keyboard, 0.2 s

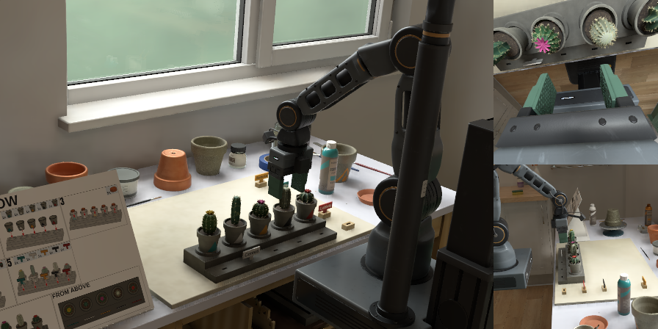R 141 671 1638, -3 100 3, 75 0 66, 65. Base. Camera 846, 2 35 94, 100 -7 0

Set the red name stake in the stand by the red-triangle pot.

> d25 r5 w37
